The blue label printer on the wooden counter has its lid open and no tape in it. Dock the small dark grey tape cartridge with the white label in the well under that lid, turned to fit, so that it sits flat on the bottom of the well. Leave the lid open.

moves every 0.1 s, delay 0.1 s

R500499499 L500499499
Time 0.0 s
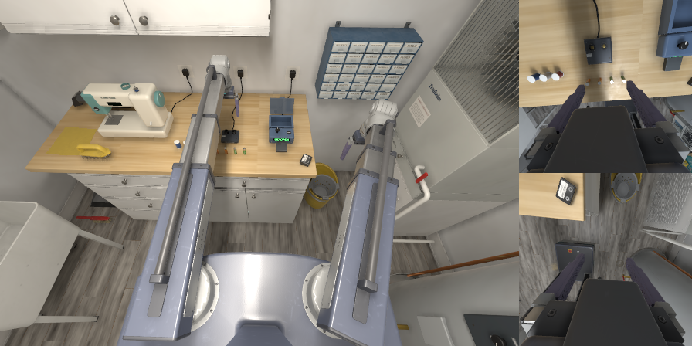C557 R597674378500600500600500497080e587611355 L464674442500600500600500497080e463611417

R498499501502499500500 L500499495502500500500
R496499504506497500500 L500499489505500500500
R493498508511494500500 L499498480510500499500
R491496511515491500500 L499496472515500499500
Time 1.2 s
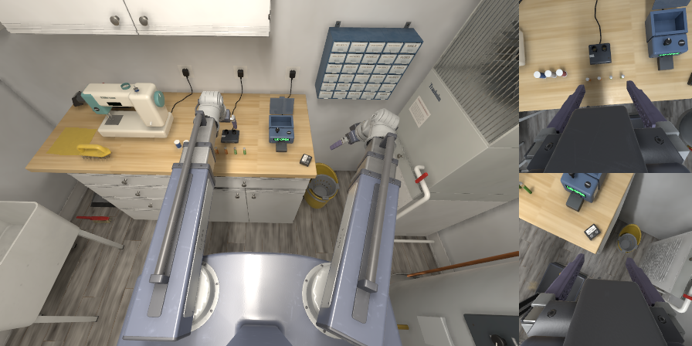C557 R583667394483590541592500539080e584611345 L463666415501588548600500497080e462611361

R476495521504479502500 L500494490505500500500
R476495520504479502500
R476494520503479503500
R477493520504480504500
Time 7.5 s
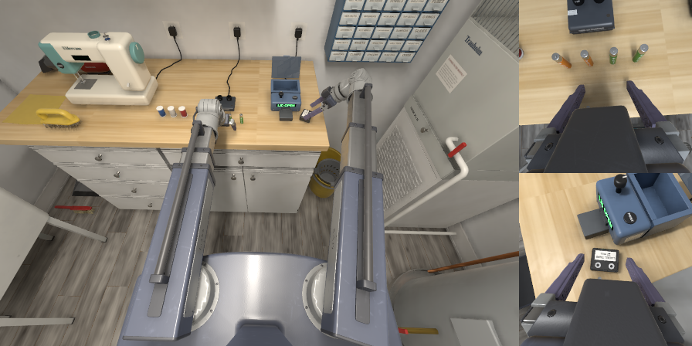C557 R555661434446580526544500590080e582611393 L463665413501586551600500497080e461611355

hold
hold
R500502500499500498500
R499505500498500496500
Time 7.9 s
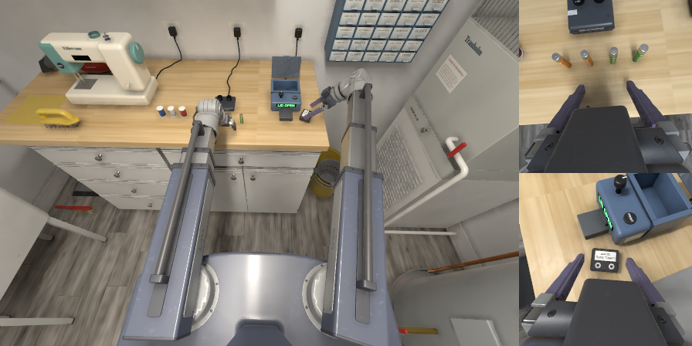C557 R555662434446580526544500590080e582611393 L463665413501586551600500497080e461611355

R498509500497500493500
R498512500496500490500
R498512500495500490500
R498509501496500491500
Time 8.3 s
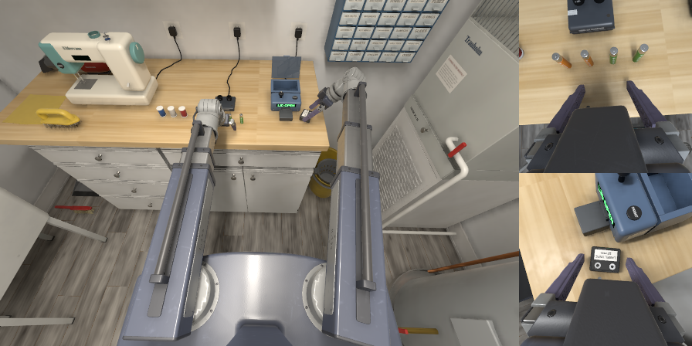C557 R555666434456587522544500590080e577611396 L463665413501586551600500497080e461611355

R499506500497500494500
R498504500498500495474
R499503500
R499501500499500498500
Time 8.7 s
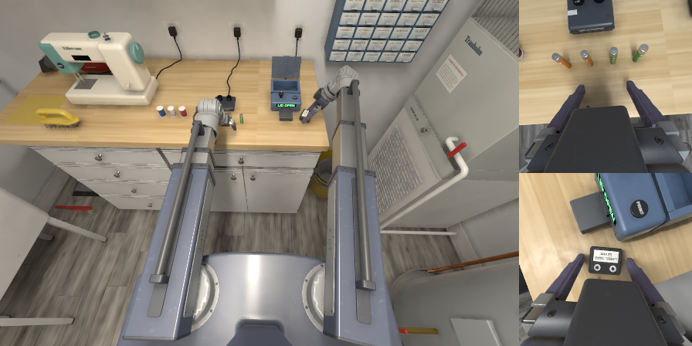C557 R554668435462591519544500590078e573611398 L463665413501586551600500497080e462611355

hold
hold
hold
hold
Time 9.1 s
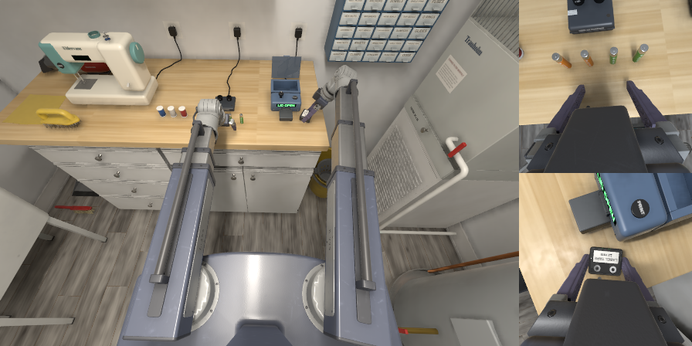C557 R554668435463591518544500590059e572611398 L463665413501586551600500497080e461611355

hold
R500499499500500500494
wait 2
R500497500 L500497500
R500491500e500492500 L500491500e500492499
R500482500e501484499 L500482499e500484499
R500473499e502478498 L500473499e500478497
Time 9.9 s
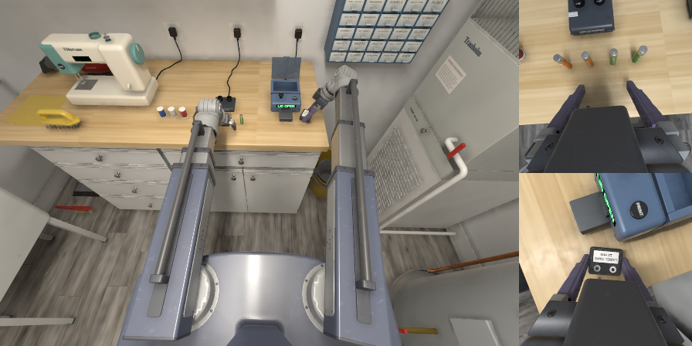C557 R554668435463591518544500590059e572611398 L463665413501586551600500497080e461611355

R500467499e503475497 L500467499e500475495
R500467499e503475497 L500467499500500500500e500475495
R500468499e502475499 L500469499e500475497
R500471500e500475500 L500472500e500475501
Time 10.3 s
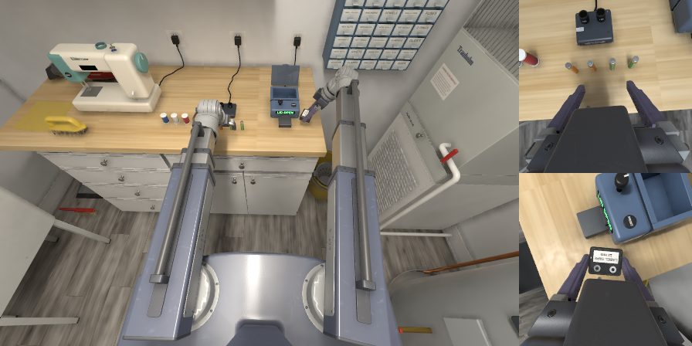C557 R554668435461590519544500590059e573611398 L463664413501585553600500497080e461611354

R500478500e497477501 L500478500e500477504
R499487500
hold
hold
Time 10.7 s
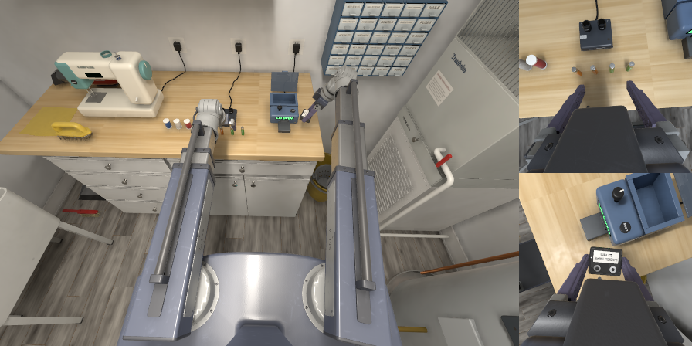C557 R554668435463591518544500590059e572611398 L463665413501586552600500497080e462611355

R500499499
hold
hold
R498498508500504500500
R495498517500508500500
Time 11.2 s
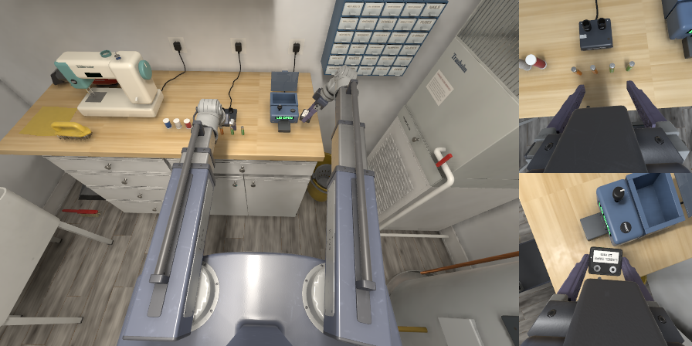C557 R554668435463591519546500589059e572611399 L463665413501586552600500497080e462611355

R490498528500514500500
R487499534500517500500
R486498536500519500500
R487498535500520500500
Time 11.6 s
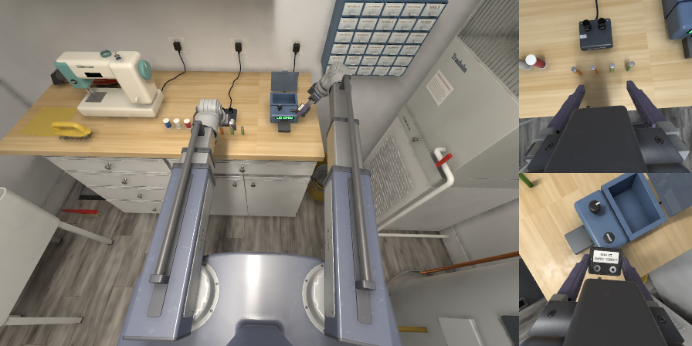C557 R550668448467591526563500578059e566611406 L463665413501586552600500497080e462611355

R487498533500520500500
R487498531500520499500
R486498528500520499500
R487498526501520500500
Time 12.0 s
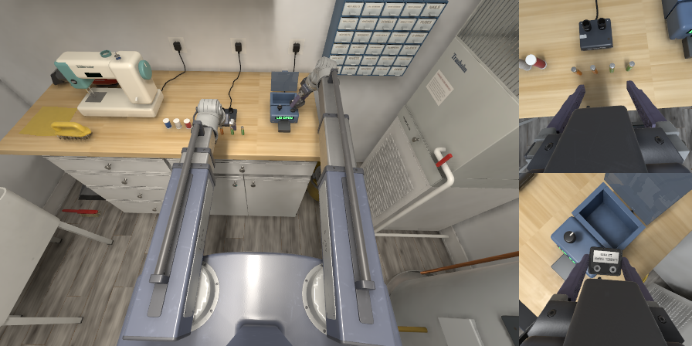C557 R545668460476591534581500558059e557611414 L463665413501586552600500497080e462611355

R487498524500520500500
R488498522500520500500
R487498519500520500500
R487498517500520500500
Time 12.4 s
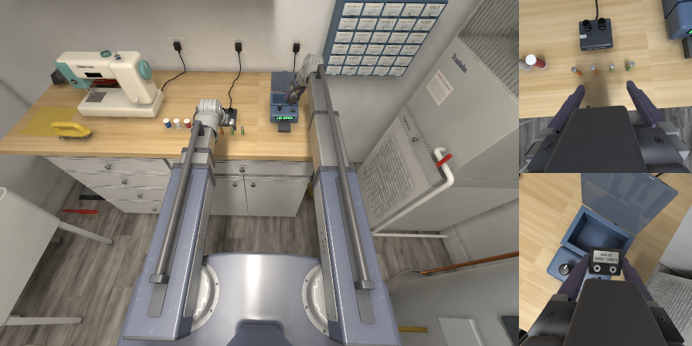C557 R540668469486591539594500534059e548611419 L463665413501586551600500497080e462611355

R487499514500520500500
R487499512500519500500
R488499509500517500500
R491498507501514500500
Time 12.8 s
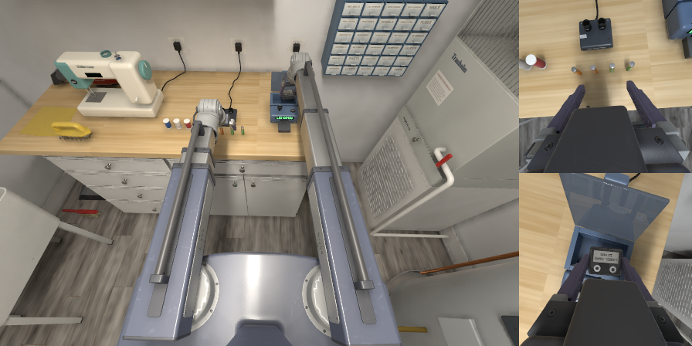C557 R535668474496591541600500509059e538611423 L463665413501586551600500497080e462611355

R493498504501511500500
R495499502500508500500
R497499501500505500500
R499499500
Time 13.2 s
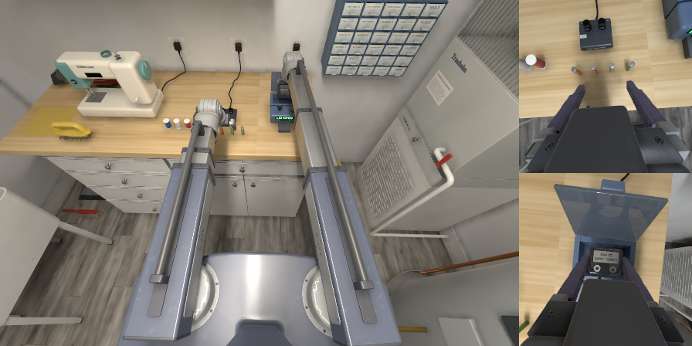C557 R532668476501591542600500497059e533611424 L463665413501586551600500497080e462611355

hold
hold
R500501499 L500501499
R500507499e500509500 L500507499e500509500
R500516499e500517501 L500516499e500517501
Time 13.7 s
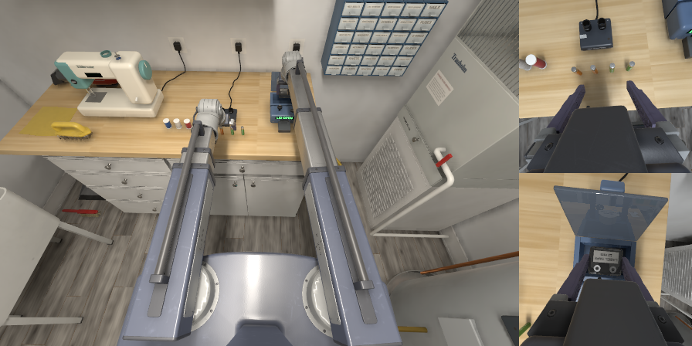C557 R532668476501591542600500497059e533612424 L463665413501586551600500497080e462612355

R500524499e500523502 L500524500e500523502
R500529500e500525504 L500529500e500525504
R500529500e500525504 L500529500e500525504
R500526499e500525501 L500526499e500525500
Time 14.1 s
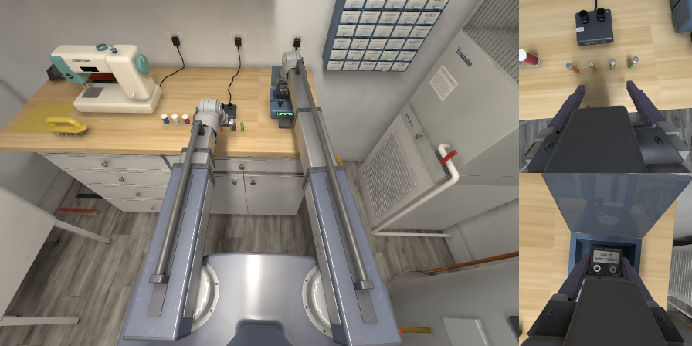C557 R532669476501591541600500497059e533612425 L463665413501586551600500497080e462612356

R500519499e500521497 L500519499e500521497
hold
hold
hold
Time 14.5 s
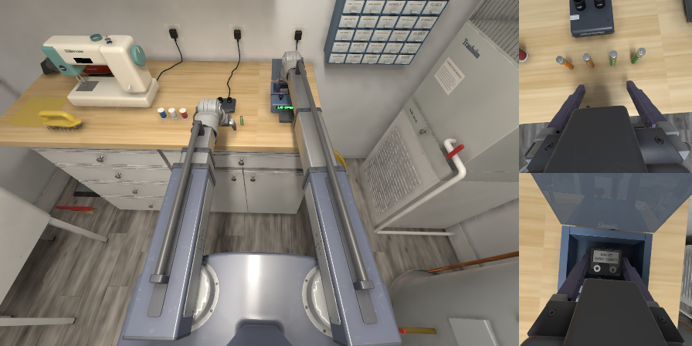C557 R532668476501591542600500497059e533611424 L463665413501586552600500497080e462611356

R500499500
hold
R500499499500500500511
hold
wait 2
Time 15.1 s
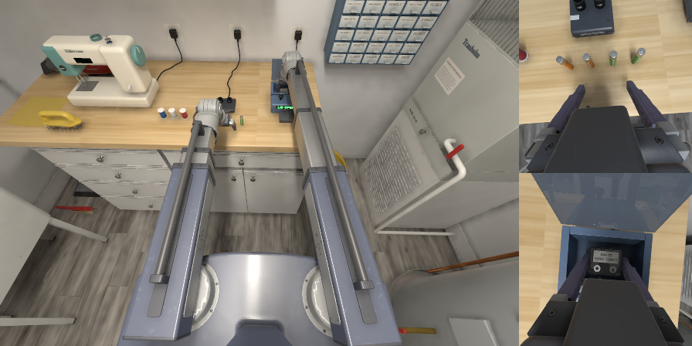C557 R532668476501591542600500497062e533611424 L463665413501586551600500497080e462611355

hold
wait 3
L500498499
R500494500e500495501 L500494499e500495500
R500487499e500488501 L500487499e500488500
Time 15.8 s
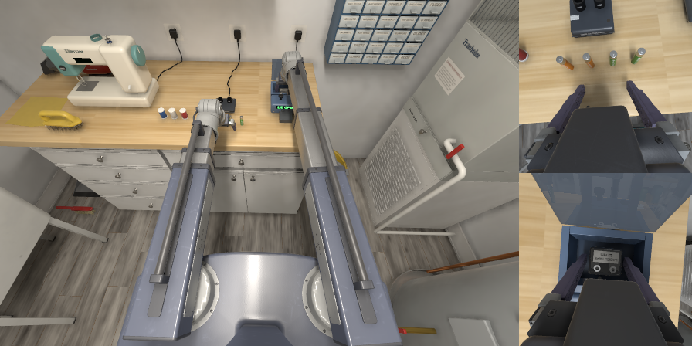C557 R532668476501591542600500497070e533611424 L463665413501586552600500497080e462611355

R500478499e500481499 L500478499e500481499
R500471499e500476497 L500471499e500476497
R500467500e500475496 L500467500e500475496
R500468499e500475497 L500468500e500475497
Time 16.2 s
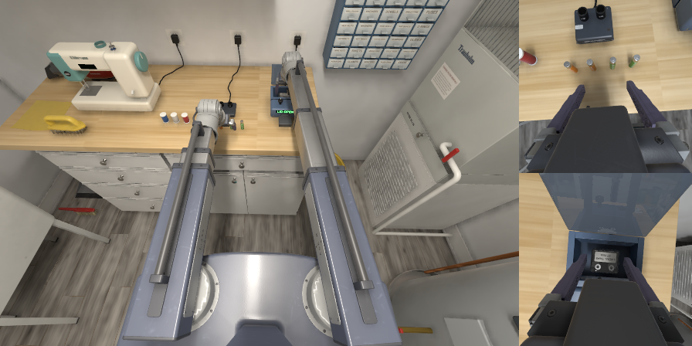C557 R532668476501590543600500497070e533612424 L463664413501585553600500497080e462612355

R500469499e500475499 L500470499e500475499
R500470499e500475500 L500470499e500475499
R500469500e500475500 L500469499e500475499
R500470499e500475500 L500470500e500475500
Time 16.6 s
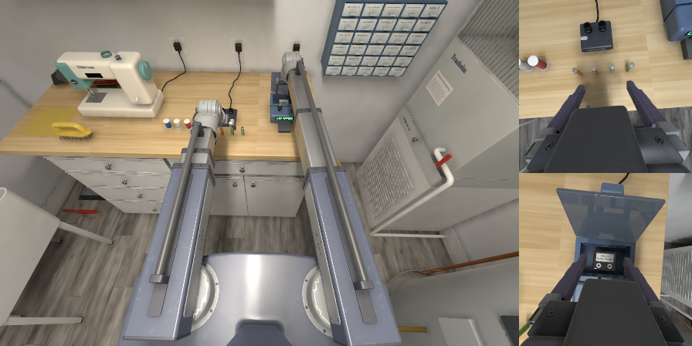C557 R532668476501590543600500497070e533612423 L463664413501585553600500497080e462612354

R500474499e500475503 L500475499e500475503
R500482499e500481504 L500483499e500481504
hold
L500498500
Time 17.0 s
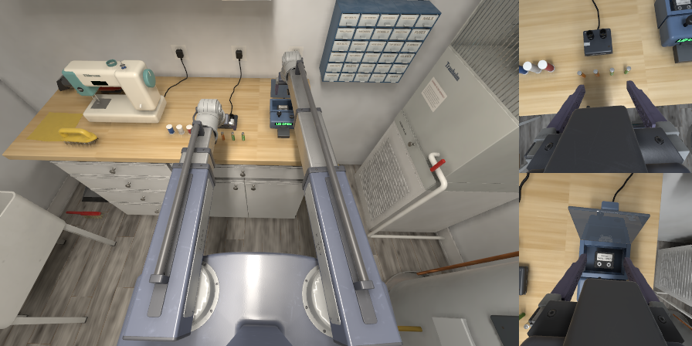C557 R532668475501591542600500497070e533611424 L463665413501586551600500497080e462611355

hold
hold
hold
hold
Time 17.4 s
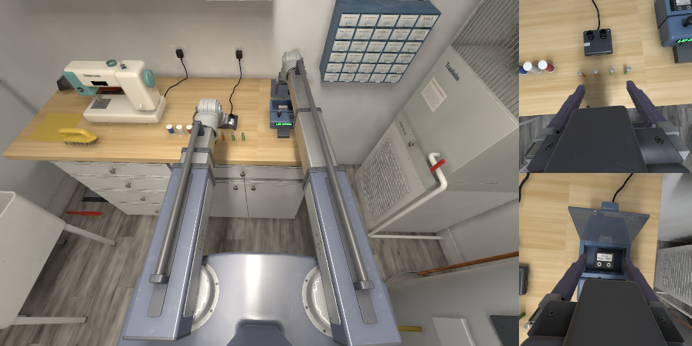C557 R532668475501591542600500497070e533611424 L463665413501586552600500497080e462611355

hold
hold
hold
hold
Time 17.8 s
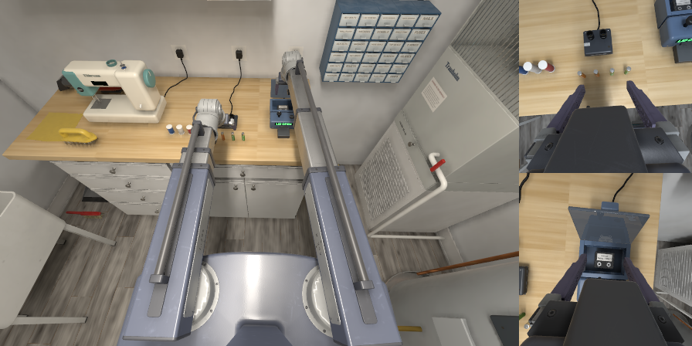C557 R532668475501591542600500497070e533611424 L463665413501586552600500497080e462611355

done
